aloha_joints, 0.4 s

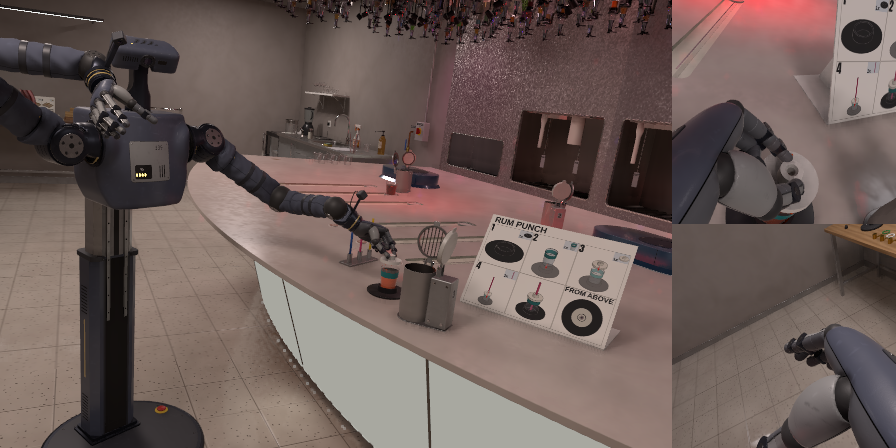R joints 2 124 40 137 -98 72 -27, 448 -236 487, 71 43 -56, 48 -87 -7, 96, tips 15 -12 123, 21 106 124, 4 106 125, -13 107 122, -28 104 102. L joints 27 51 -23 91 7 -66 124, 650 501 126, 75 -8 -66, -9 -100 1, 9, tips 16 -29 124, 16 -61 126, 7 -46 63, -10 -43 56, -22 -42 51. Torso joints 791. Base. Camera 1503 -870 584, -60 76 -23, 77 63 10
[0.466, 0.889, -0.398, 1.583, 0.118, -1.149, 2.170, 0.10, 0.016, -0.029, 0.124, 0.016, -0.061, 0.126, 0.007, -0.046, 0.063, -0.010, -0.043, 0.056, -0.022, -0.042, 0.051, 0.031, 2.167, 0.692, 2.398, -1.711, 1.253, -0.469, 1.00, 0.015, -0.012, 0.123, 0.021, 0.106, 0.124, 0.004, 0.106, 0.125, -0.013, 0.107, 0.122, -0.028, 0.104, 0.102, 0.791, 0.000, 0.000, 0.000]

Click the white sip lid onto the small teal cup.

[0.448, 0.870, -0.401, 1.557, 0.088, -1.118, 2.186, 0.00, 0.018, -0.046, 0.119, 0.018, -0.045, 0.120, 0.007, -0.045, 0.063, -0.010, -0.044, 0.055, -0.022, -0.042, 0.051, 0.031, 2.168, 0.692, 2.398, -1.711, 1.253, -0.469, 1.00, 0.015, -0.012, 0.123, 0.021, 0.106, 0.124, 0.004, 0.106, 0.125, -0.013, 0.107, 0.122, -0.028, 0.104, 0.102, 0.791, 0.000, 0.000, 0.000]
